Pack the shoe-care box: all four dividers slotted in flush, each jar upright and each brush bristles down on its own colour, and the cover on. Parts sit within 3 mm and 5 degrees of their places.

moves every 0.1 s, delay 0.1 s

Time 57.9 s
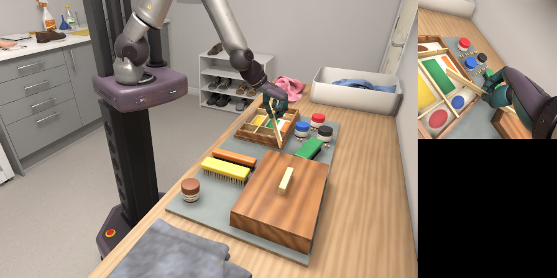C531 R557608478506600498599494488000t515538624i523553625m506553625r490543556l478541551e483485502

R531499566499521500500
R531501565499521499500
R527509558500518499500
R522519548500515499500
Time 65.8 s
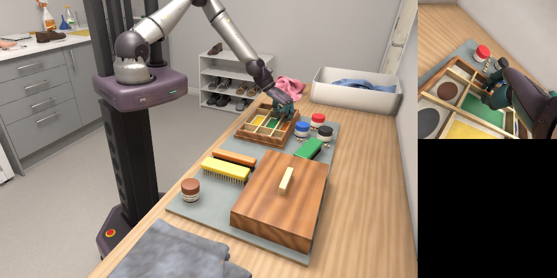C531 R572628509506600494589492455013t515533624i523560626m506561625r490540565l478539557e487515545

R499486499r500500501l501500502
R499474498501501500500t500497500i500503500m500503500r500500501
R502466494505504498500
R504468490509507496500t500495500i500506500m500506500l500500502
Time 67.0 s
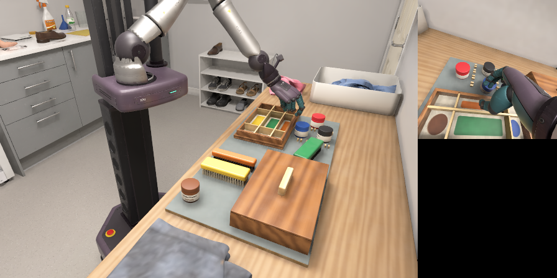C531 R579616498529593523569496428042t514518624i523575626m506576625r490540566l479539560e490503530

R508501483514514487500t501494501i500505500m500505500
R508501483513515486500t501495500i500505500m500504500
R507501483513515486500t500495500i500505500m500505500
R507501483512514486500t500496500i500504500m500504500
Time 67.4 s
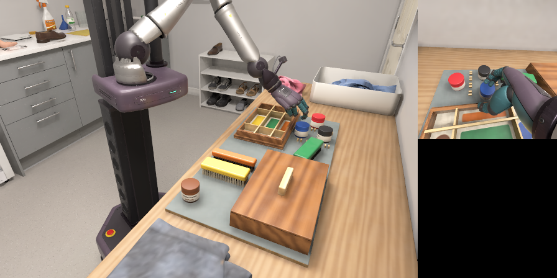C531 R582616494544585529558498419053t515513625i523581626m507581625r490540566l479539560e494506528

R507501484511514486500t500493500i500506500m500507500
R507503485510513486500i500505500
R506507488508511488500
R504510491506509491500
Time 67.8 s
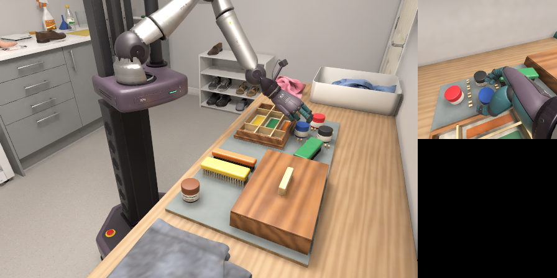C531 R585617489560574531546500411065t515507625i523587626m507587625r490540566l479539560e497511528

R502509495503506494500
hold
hold
hold
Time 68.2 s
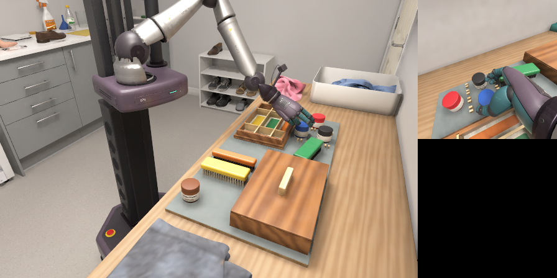C531 R586619488565570530541500409066t515506625i523587626m507587625r490540566l479539560e499515530

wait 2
Rt500498500i499503500m499495499
Rt500492500i497509500m498478490
Rt500486499i494515499m499463472
Rt500485498i493514498m500464459
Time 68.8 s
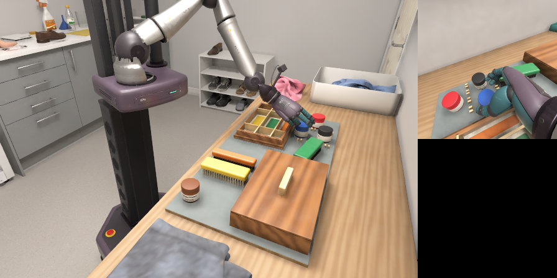C531 R586619488565570530541500409066t515501625i522593626m505572620r490540566l479539560e499515530

Rt500489498i495509498m503479462
Rt500494499
Rm500499491
Rm500500496
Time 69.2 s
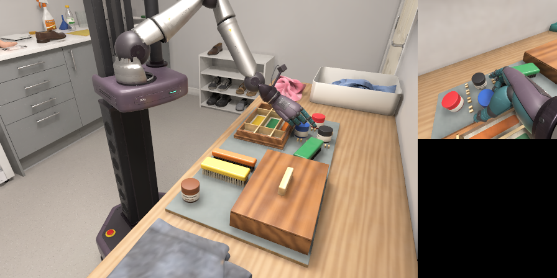C531 R586619488565570530541500409072t515488623i516605624m506543576r490540566l479539560e498515530

Rm500500498
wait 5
Rt500517502i499483502
hold
Rt500514501i500486501
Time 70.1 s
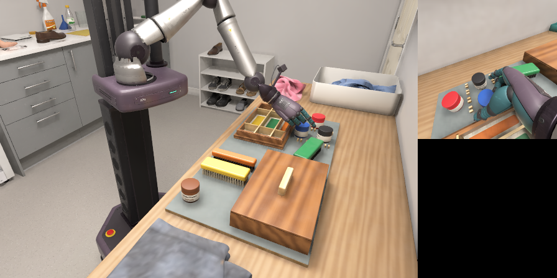C531 R586619488565570530541500409052t515500625i515592626m506543574r490540566l479539560e498515530

Rt500501500i500499500
Rt500506500i501493500m500500498r500500499l500500498
Rt500502500i500499500m500501500r499500500l501500500
Rt500509500i500492500m500500499r500500499l500500499
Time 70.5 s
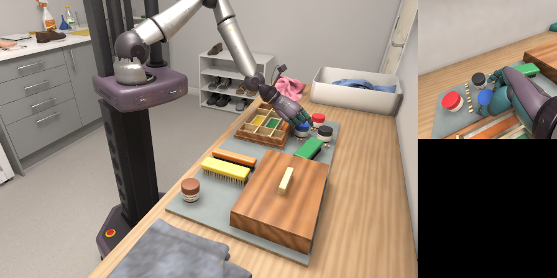C531 R586619488565570530541500409042t515507625i515585626m506544574r490540565l479539559e498515530

Rt500500499i500502499m500500501r500500501l500500501
R499504500t500503500i500495500m500499500r501500500l500500499
R499511500t500497500i500504500m500500501r500500501l500500501
R499517500
R499518500
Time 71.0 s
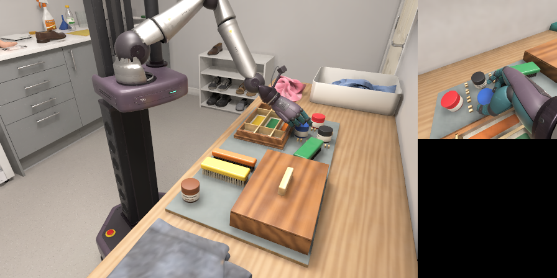C531 R586622488565570529541500409042t515508625i515586626m506544574r490540566l478539560e500517531

R498514500
hold
hold
R499500500
